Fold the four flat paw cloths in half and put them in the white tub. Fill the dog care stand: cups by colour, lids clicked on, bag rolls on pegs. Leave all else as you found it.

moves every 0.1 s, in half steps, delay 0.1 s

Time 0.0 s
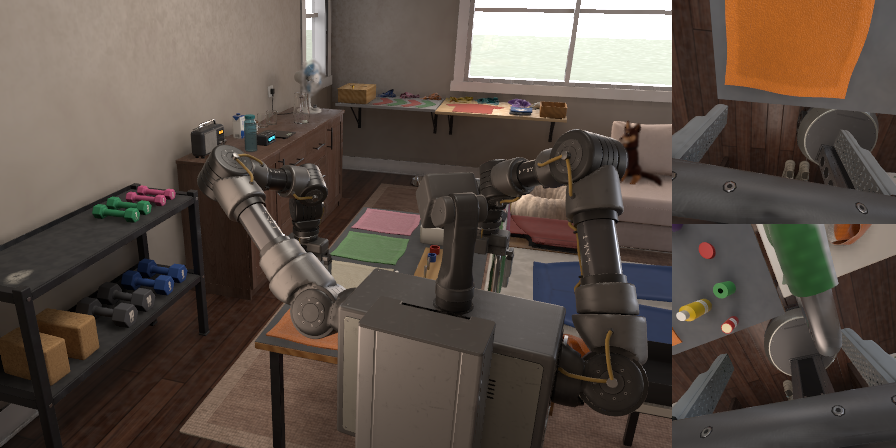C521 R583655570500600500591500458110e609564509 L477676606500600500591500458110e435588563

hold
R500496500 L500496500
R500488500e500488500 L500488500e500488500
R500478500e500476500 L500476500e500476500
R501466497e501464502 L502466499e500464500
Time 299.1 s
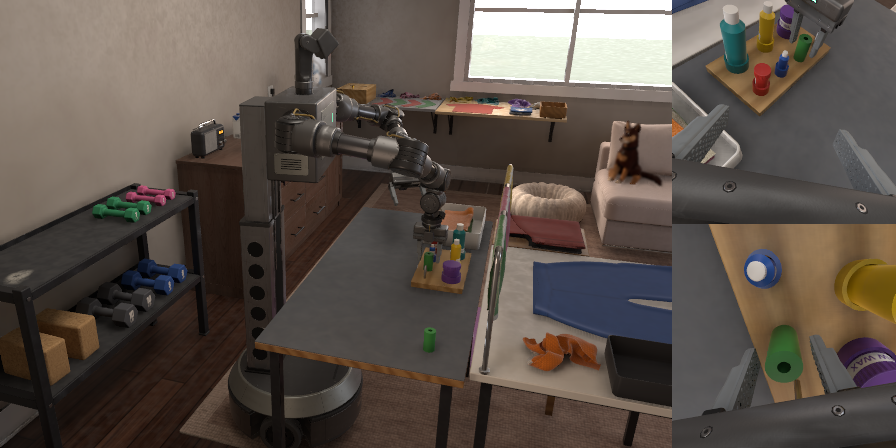C521 R575708712500600500595500469052e548607669 L566679777519563425403500475107e552622892

R500470500
R499464498
R499460489
R497462474
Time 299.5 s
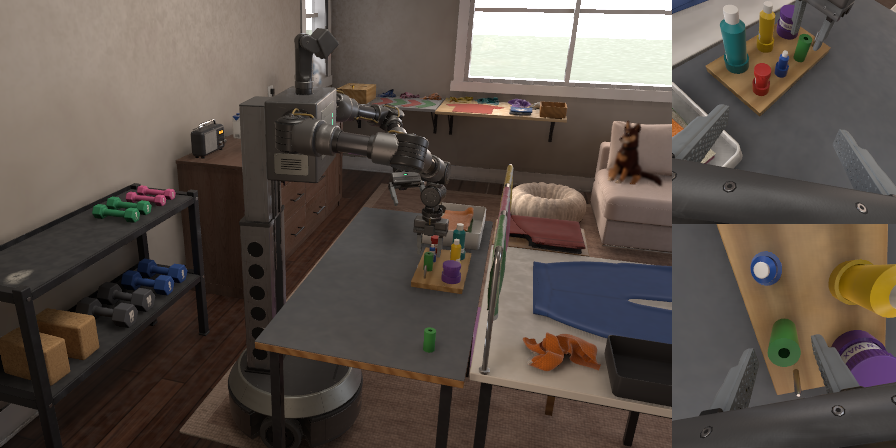C521 R575702712500600500595500469055e548603668 L566679777519563425403500475107e552622892

R491466446
R486470416e464460426
R486484398e456470419
R485498394e452480421
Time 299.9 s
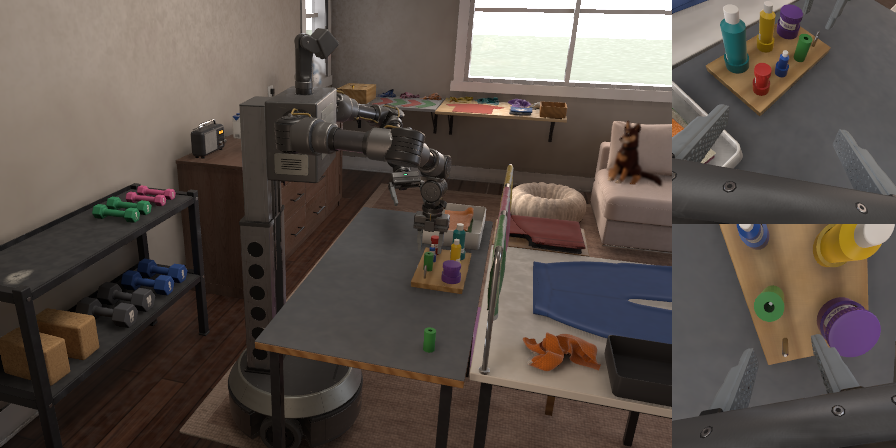C521 R574694699500600500595500469055e544597659 L566679778519563425403500475107e552622892

R485508394e452488428
R486508396e451488436
R488508395e448490435
R488506395e447494440
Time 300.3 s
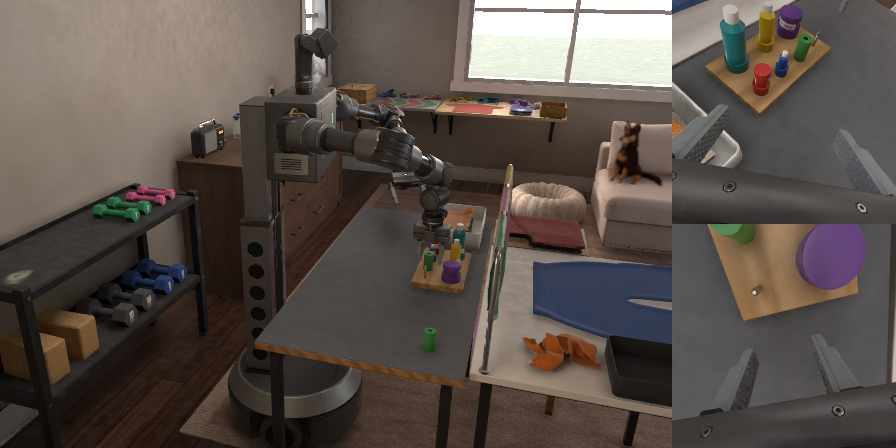C521 R571695678500600500595500469055e534595644 L566679777519563425403500475107e552622892

R485506394e448494446
R485508394500502500500e448494451
R489506397e456488460
R487508398
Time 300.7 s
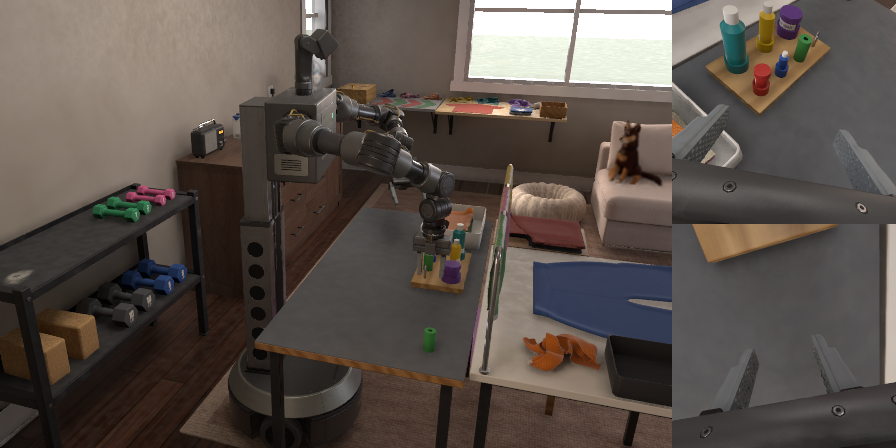C521 R568696656500600500595500469055e524595633 L566679777519563425403500475107e552622892

R488506395
R485510394e456512465
R485506394
R486506396
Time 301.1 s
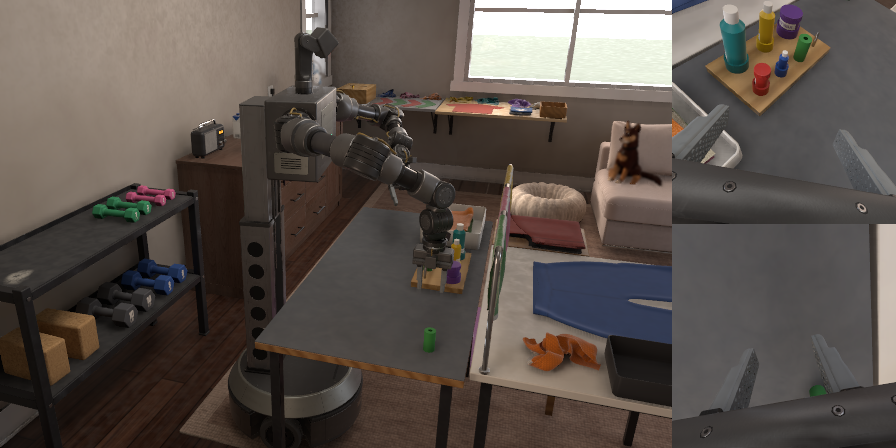C521 R566697635500600500595500469055e516596626 L566679777519563425403500475107e552622891

R488506395
R487508398e483514486
R488510406
R490516419
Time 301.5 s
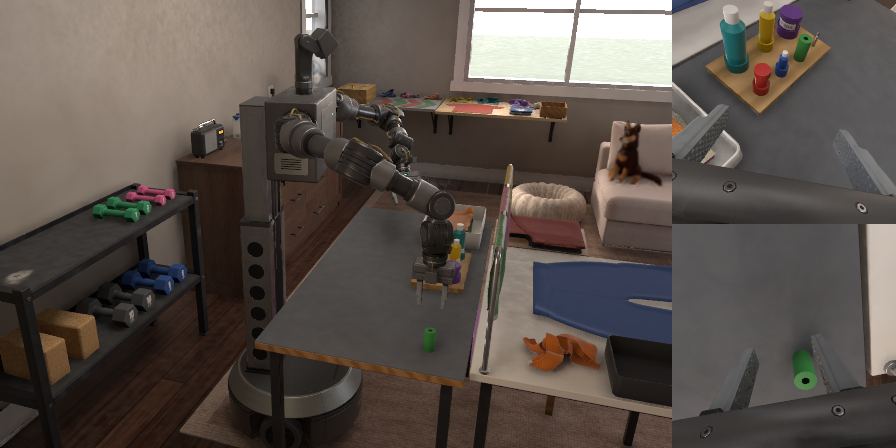C521 R563698613500600500595500469055e511599623 L566679777519563425403500475107e552622892

R494522430
R494528444
R497524461
R497518470e506520506
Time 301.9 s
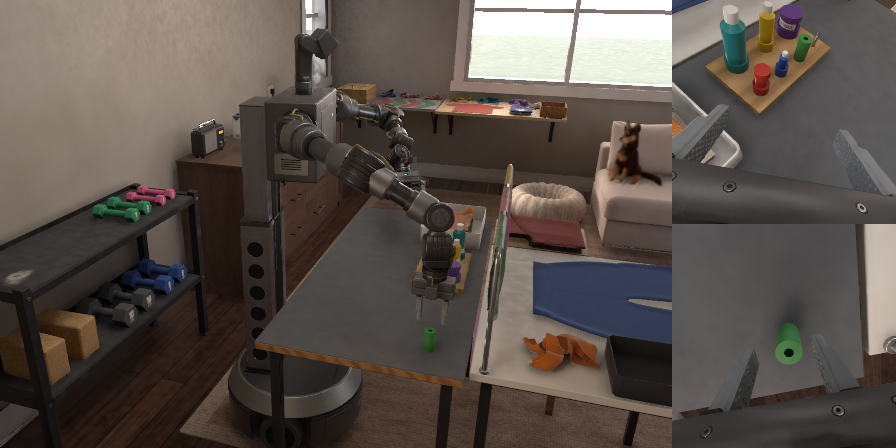C521 R561702600500600500595500469055e512604624 L566679777519563425403500475107e552622892

R498510483
hold
hold
hold
R501510502
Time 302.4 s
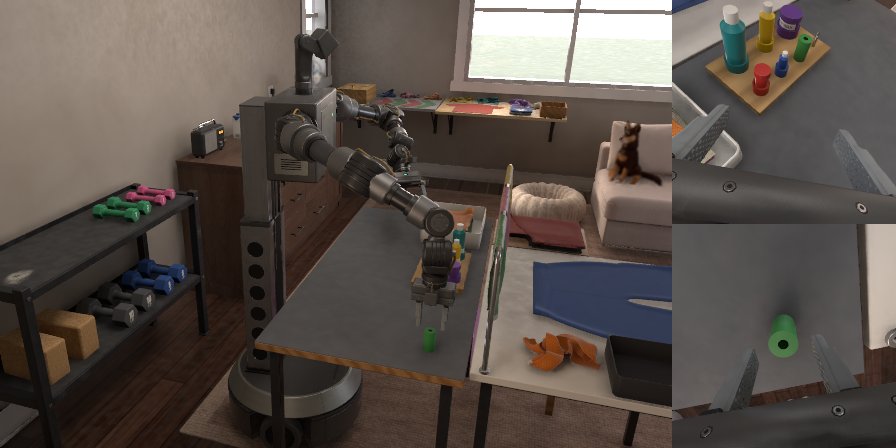C521 R561704597500600500595500469055e513607625 L566679777519563425403500475107e552622892

R500518500500500500497
R500528500
R500532500500500500496
R498534501
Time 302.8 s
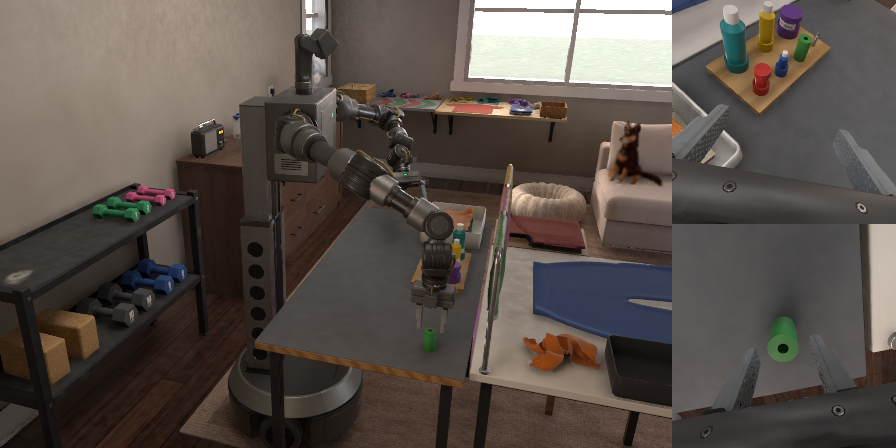C521 R561707597500600500595500469052e514609626 L566679777519563425403500475107e552622892

R501532502
R501528502
R500520500
hold
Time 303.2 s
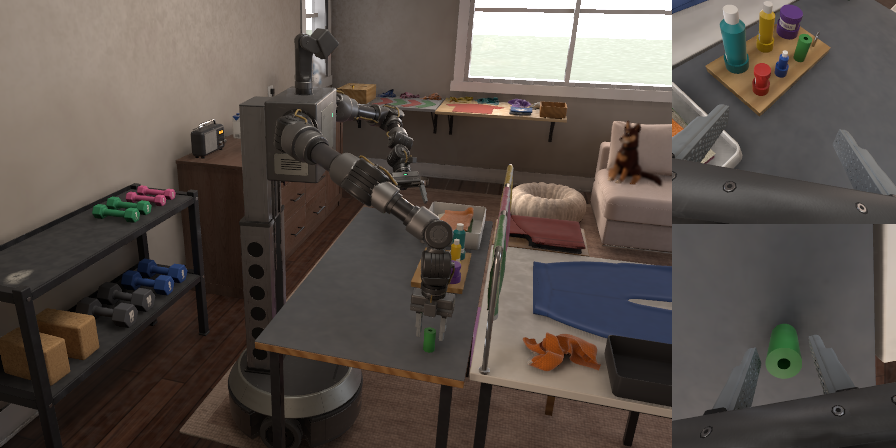C521 R561713598500600500595500469051e515614627 L566679777519563425403500475107e552622892

R500504500
hold
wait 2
R499502498500500500496
hold
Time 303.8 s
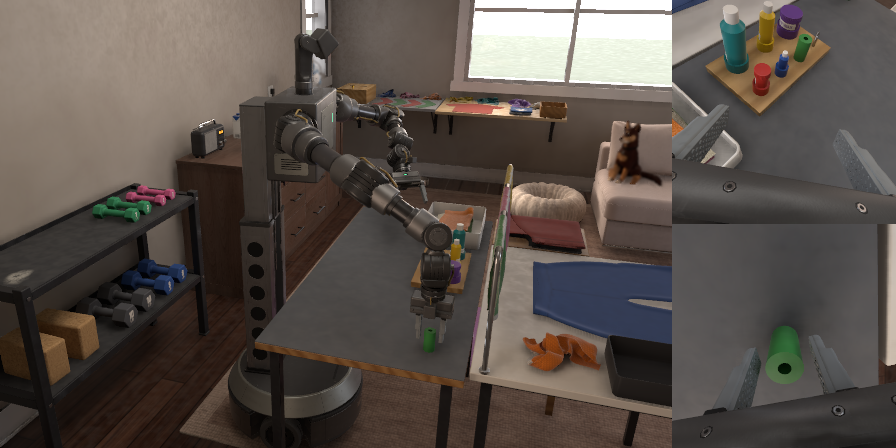C521 R561714598500600500595500469051e515615628 L566679777519563425403500475107e552622892

hold
R500502500500500500496
hold
R502502499500500500496
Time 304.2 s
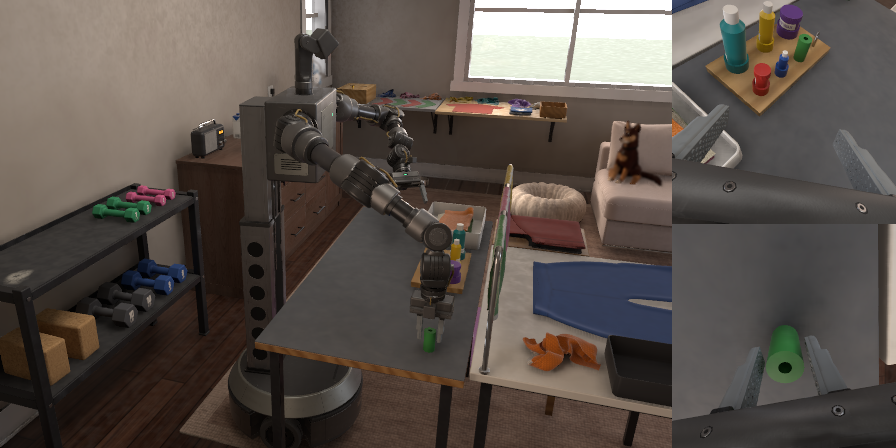C521 R561714598500600500595500469043e515615628 L566679777519563425403500475107e552622892

hold
R500504500500500500496
hold
R500502500500500500496
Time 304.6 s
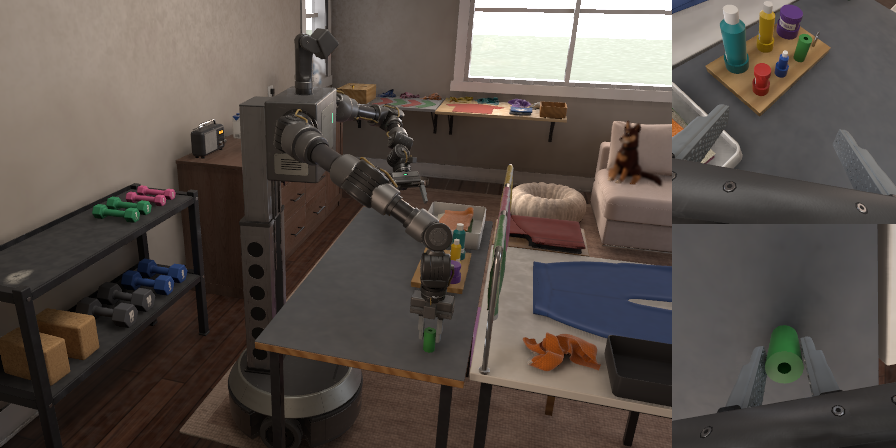C521 R561714598500600500595500469035e515615628 L566679777519563425403500475107e552622892

hold
R500502500500500500496
hold
R500502500500500500496
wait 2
R500490500
R500478500
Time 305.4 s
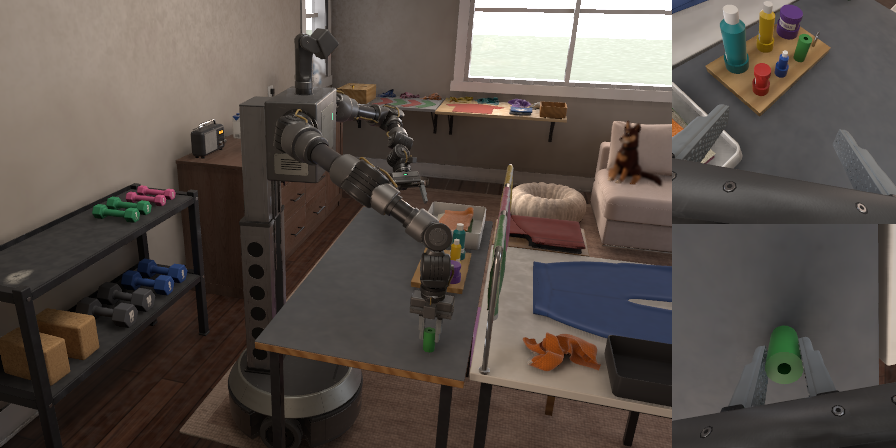C521 R561714598500600500595500469031e515615628 L566679777519563425403500475107e552622892

R501464506
R501454518
R502442542
R503438564
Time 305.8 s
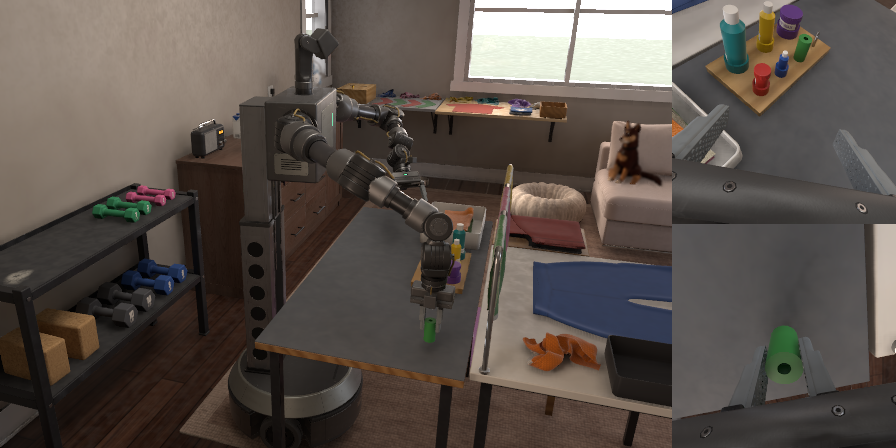C521 R561706600500600500595500469031e512609625 L566679777519563425403500475107e552622892

R506446581
R506462590
R508480598e501476497
R510490602e512482505
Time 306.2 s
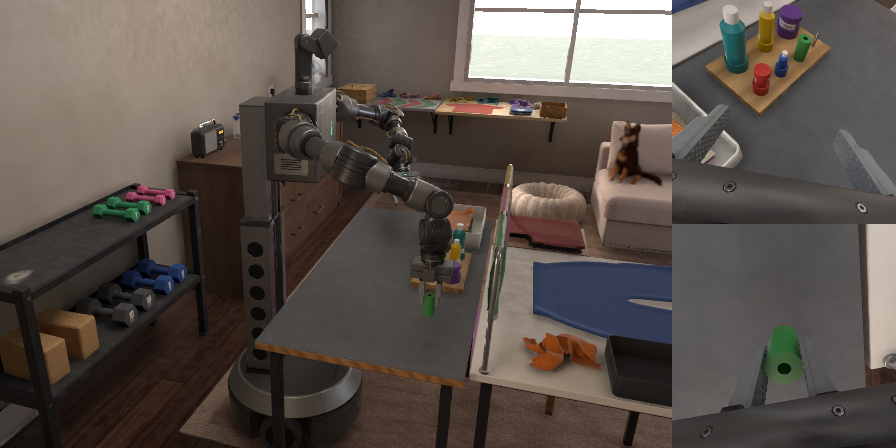C521 R562695617500600500595500469031e507601621 L566679777519563425403500475107e552622892

R511494603e519488510
R512496605e523492517
R509496604e530494518
R511494603e537492521
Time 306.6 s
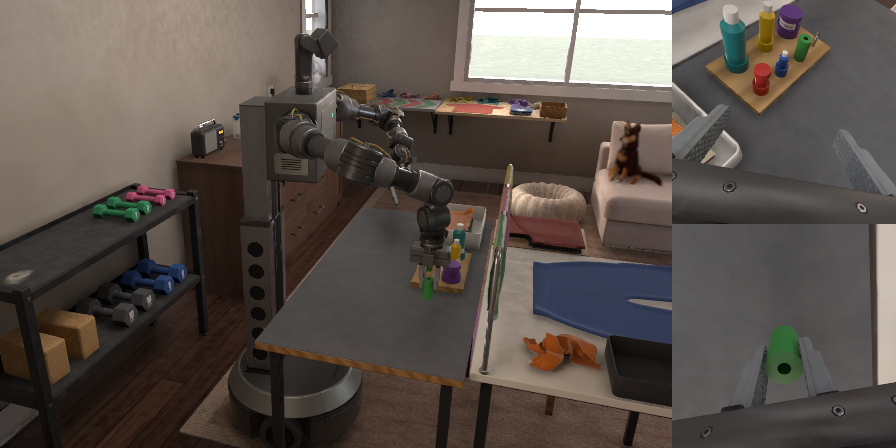C521 R564694638500600500595500469031e511599623 L566679777519563425403500475107e552622892

R511494603
R511496603
R510496606
R509496604
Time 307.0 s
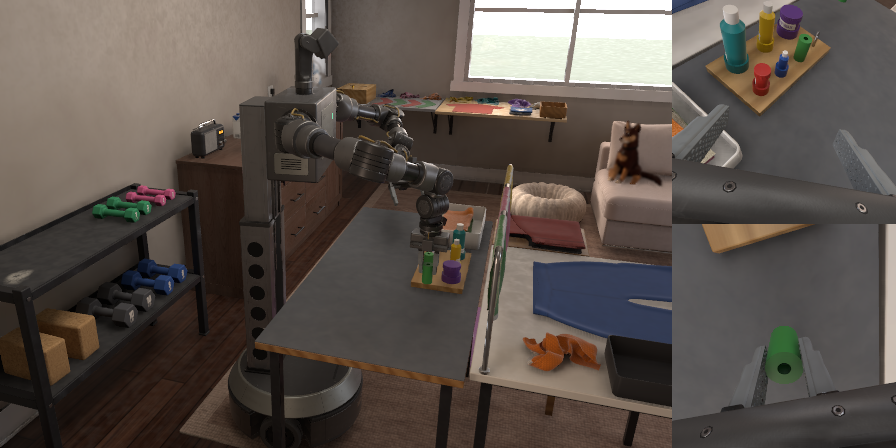C521 R566692659500600500595500469031e519599629 L566679777519563425403500475107e552622892

R511494603
R510496602e553494551
R510502586e546496548
R509510570e537498543
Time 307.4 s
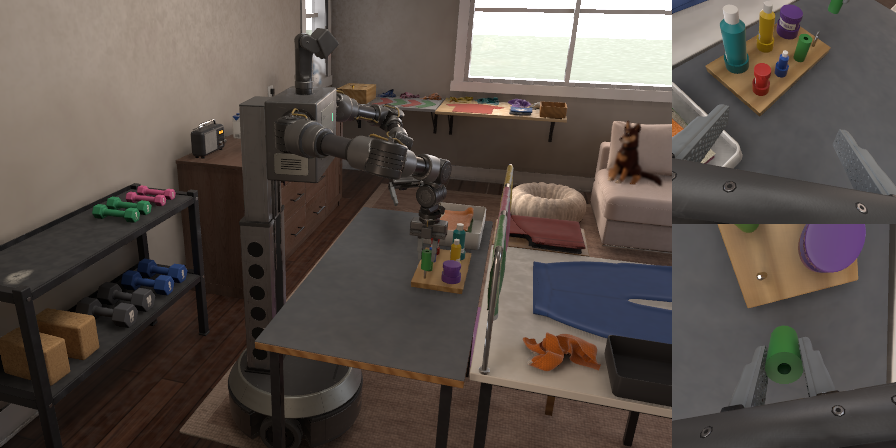C521 R568691680500600500595500469031e529600638 L566679777519563425403500475107e552622892

R508516560
R506518553
R505516543
R506510531
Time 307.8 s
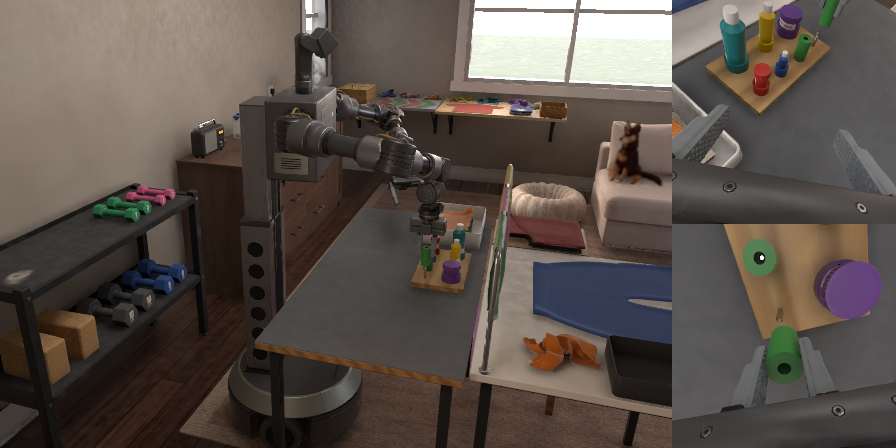C521 R570694692500600500595500469031e537602647 L566679777519563425403500475107e552622891

R502506517
hold
hold
R500504500
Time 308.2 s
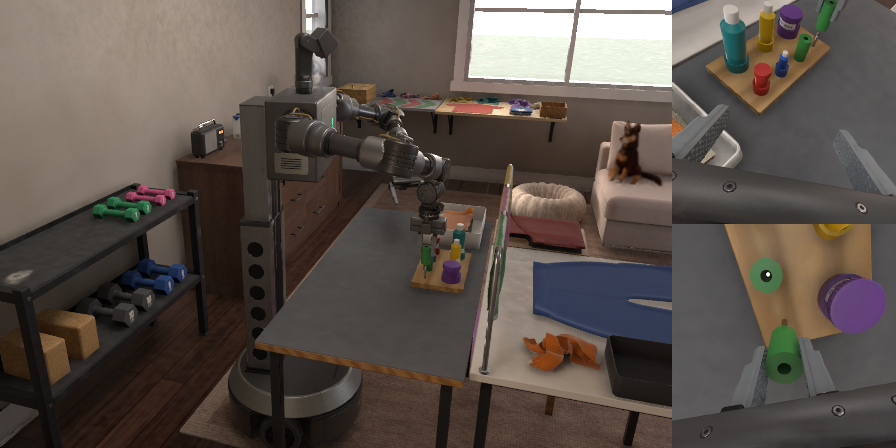C521 R570695695500600500595500469031e539603650 L566679777519563425403500475107e552622891

R501508502
R501510502
R500510500
R500510500
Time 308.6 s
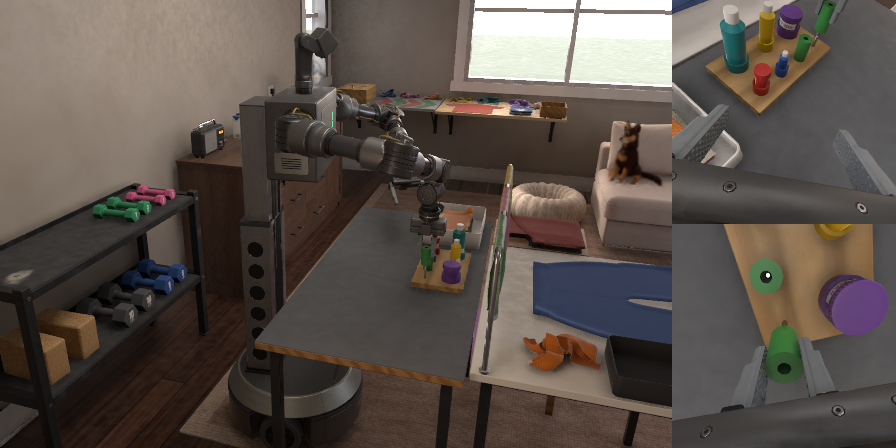C521 R570696696500600500595500469031e539604650 L566679777519563425403500475107e552622891

R500510500
R500508500
R500508500
R500510500
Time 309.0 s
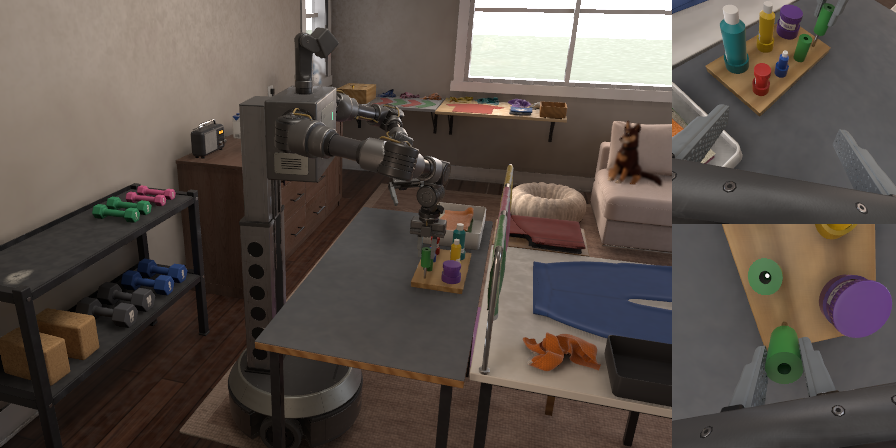C521 R570697696500600500595500469031e539605651 L566679777519563425403500475107e552622892

R500510500
hold
hold
hold
R500506500
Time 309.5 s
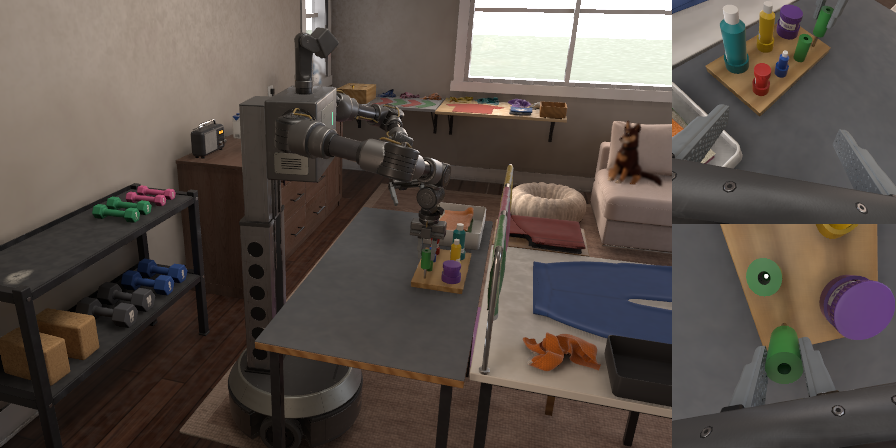C521 R571698696500600500595500469031e539606651 L566679777519563425403500475107e552622892

R500512500
R500518500
R500520500
R500520500
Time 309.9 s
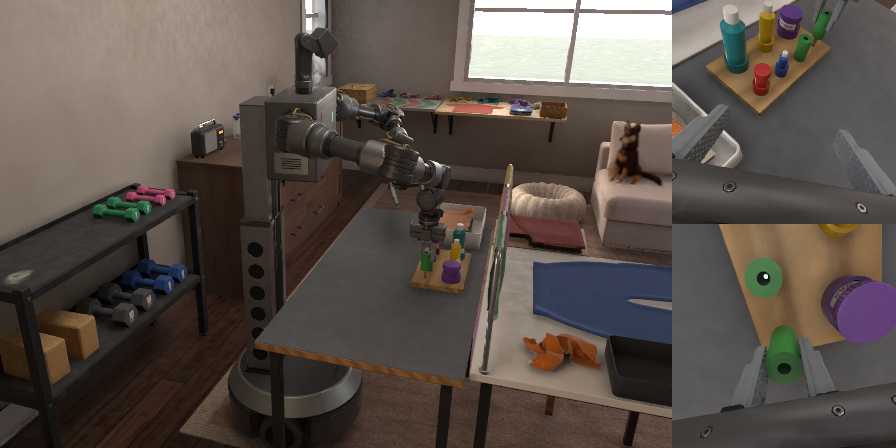C521 R570701696500600500595500469031e539607651 L566679777519563425403500475107e552622892

R500520500
R499520498
R499522498
R500520500
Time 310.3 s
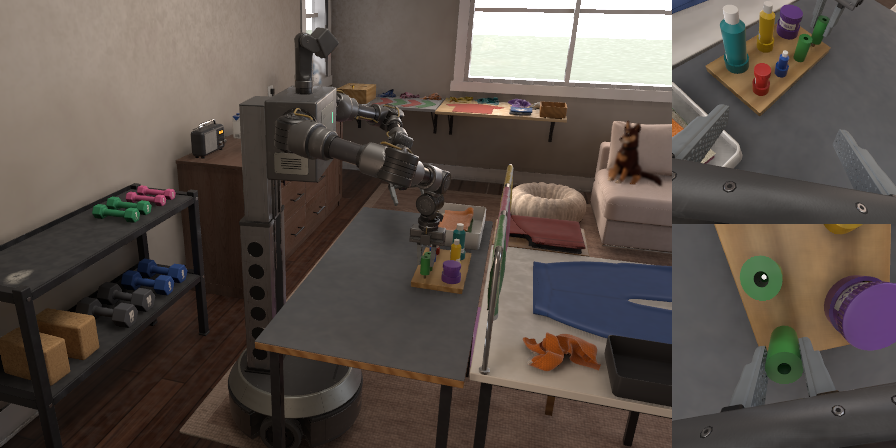C521 R570705696500600500595500469031e539610652 L566679777519563425403500475107e552622892

R500520500
R500516500
R500514500
hold
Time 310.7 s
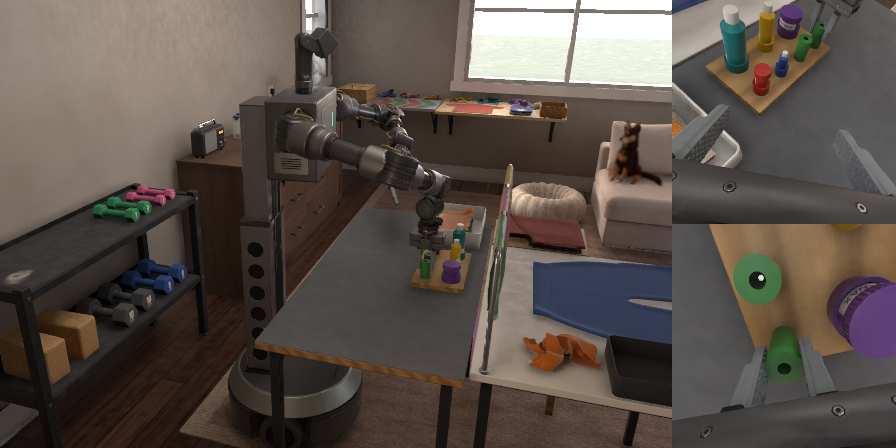C521 R570708695500600500595500469031e539612652 L566679777519563425403500475107e552622892

hold
hold
R500502500500500500517
hold
hold
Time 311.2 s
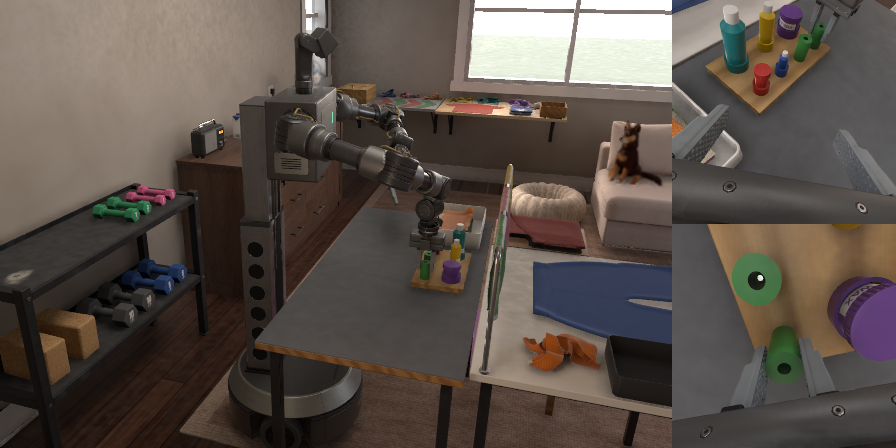C521 R570708695500600500595500469033e539612652 L566679777519563425403500475107e552622892

hold
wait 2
R500492500
R500482500
R500472500
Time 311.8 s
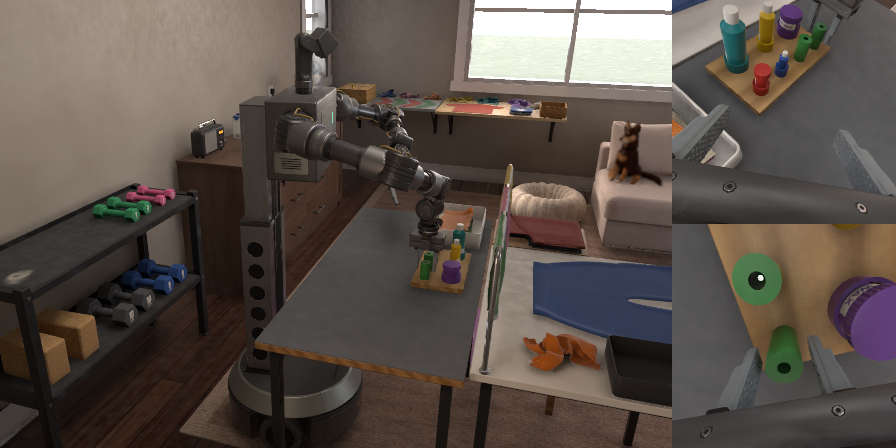C521 R570708695500600500595500469048e539612652 L566679777519563425403500475107e552622892

R500468500
R500464500e502464495
R498462501500500500515e502458495
R489450506e502450495
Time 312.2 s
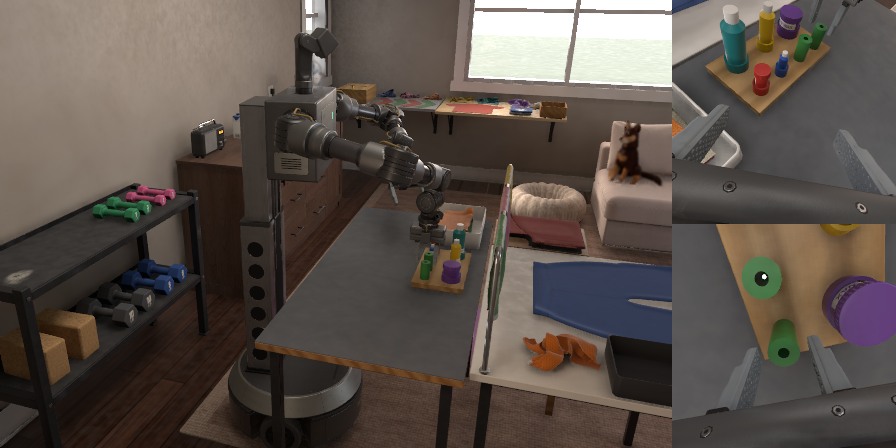C521 R571701695500600500595500469048e539608651 L566679777519563425403500475107e552622892

R480436509500500500531e499432494 Le501494502
R469426515e496424497
R459422520500500500516e494414497
R446430527e493424499
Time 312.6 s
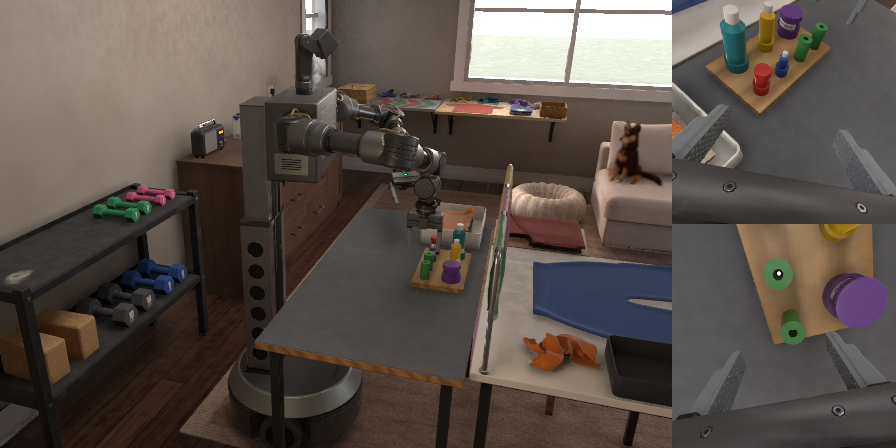C521 R567688697500600500595500469082e539596650 L566679777519563425403500475107e552622892

R437438530500500500512e493430504
R431444533e494436510
R433446532499500503505e495438512
R445456528e496438518
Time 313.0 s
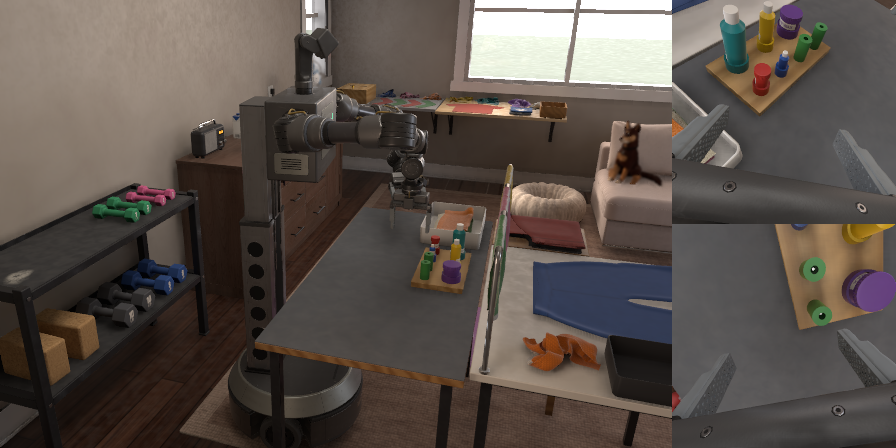C521 R555674703501600500595499469105e537582650 L566679777519563425403500475107e552622892

R459468520e495442516
R479484512e495458512
hold
hold
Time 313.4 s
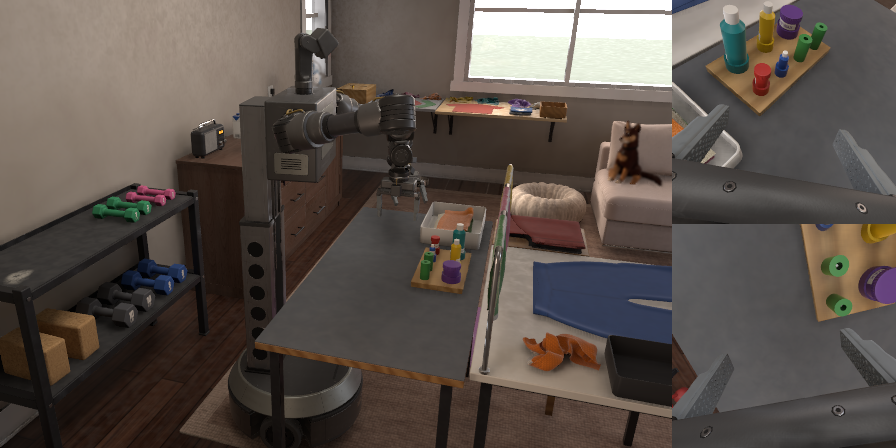C521 R546667707500600499595500469110e537573654 L566679778519563425403500475107e552622892

hold
R500502500
hold
hold
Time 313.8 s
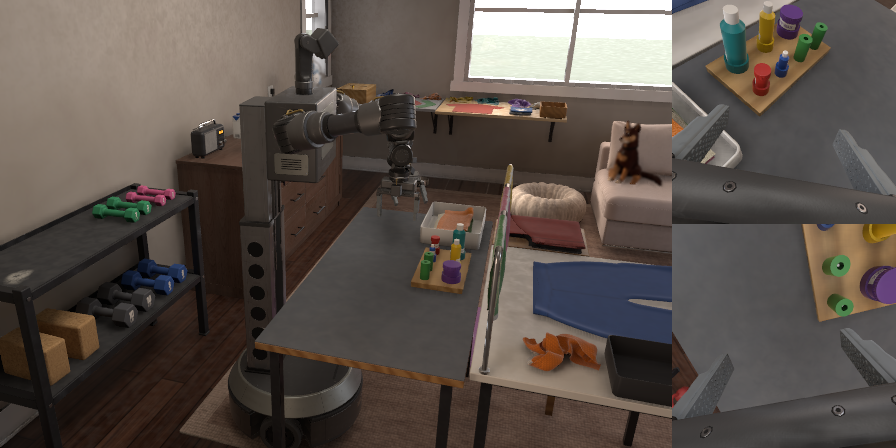C521 R546667707500600500595500469110e537572654 L566679777519563425403500475107e552622892

hold
hold
hold
hold
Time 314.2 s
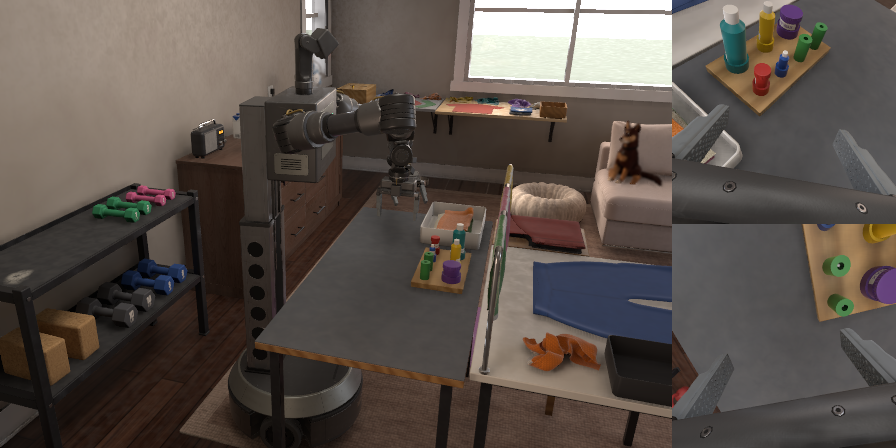C521 R546667707500600500595500469110e537572654 L566679777519563425403500475107e552622892

hold
hold
hold
hold
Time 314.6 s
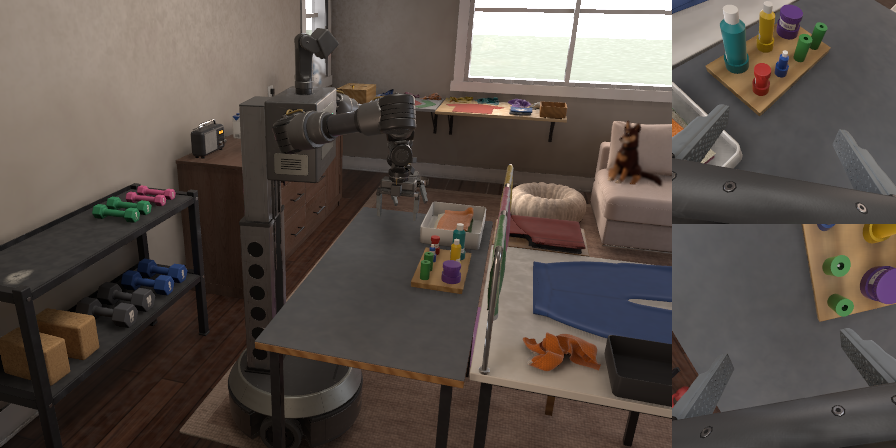C521 R546667707500600500595500469110e537572654 L566679777519563425403500475107e552622892

done
